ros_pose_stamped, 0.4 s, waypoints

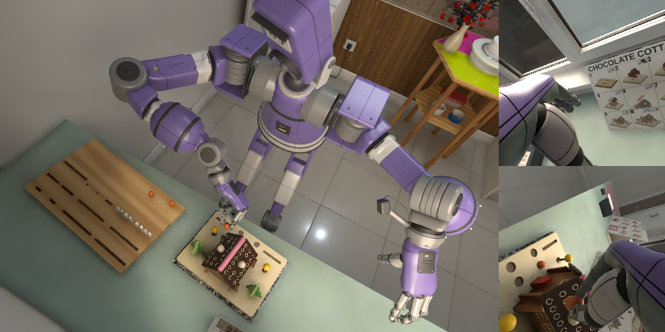R 417 11 162, 54 7 -84, -11 99 1, 3, tips 15 34 124, 16 59 126, 7 45 63, -10 42 56. L 463 400 396, 0 0 -100, -86 -50 0, 96, tips 15 12 123, 21 -106 124, 4 -106 125, -13 -107 122. Base. Camera 802 145 1057, -55 -16 -82, -47 87 14
right_pose: {position: {x: 0.4174, y: 0.0108, z: 0.1617}, orientation: {x: -0.053, y: 0.957, z: 0.021, w: 0.283}}
right_gripper: {position: 0.0031}
right_thumb: {thumb_x: 0.0151, thumb_y: 0.0337, thumb_z: 0.1245}
right_index: {index_x: 0.0156, index_y: 0.0588, index_z: 0.1257}
right_middle: {middle_x: 0.0068, middle_y: 0.0449, middle_z: 0.0629}
right_ring: {ring_x: -0.0100, ring_y: 0.0423, ring_z: 0.0561}
left_pose: {position: {x: 0.4630, y: 0.3996, z: 0.3956}, orientation: {x: 0.867, y: -0.499, z: 0.001, w: 0.001}}
left_gripper: {position: 0.0960}
left_thumb: {thumb_x: 0.0151, thumb_y: 0.0120, thumb_z: 0.1231}
left_index: {index_x: 0.0211, index_y: -0.1057, index_z: 0.1242}
left_middle: {middle_x: 0.0040, middle_y: -0.1062, middle_z: 0.1253}
left_ring: {ring_x: -0.0125, ring_y: -0.1069, ring_z: 0.1215}
base: {forward: 0.0000, left: 0.0000, turn_left: 0.000}

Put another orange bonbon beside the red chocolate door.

right_pose: {position: {x: 0.3963, y: 0.0408, z: 0.0825}, orientation: {x: -0.059, y: 0.956, z: 0.024, w: 0.287}}
right_gripper: {position: 0.0000}
right_thumb: {thumb_x: 0.0170, thumb_y: 0.0471, thumb_z: 0.1205}
right_index: {index_x: 0.0184, index_y: 0.0457, index_z: 0.1215}
right_middle: {middle_x: 0.0068, middle_y: 0.0449, middle_z: 0.0627}
right_ring: {ring_x: -0.0100, ring_y: 0.0423, ring_z: 0.0560}
left_pose: {position: {x: 0.4632, y: 0.3992, z: 0.3959}, orientation: {x: 0.867, y: -0.499, z: 0.002, w: 0.001}}
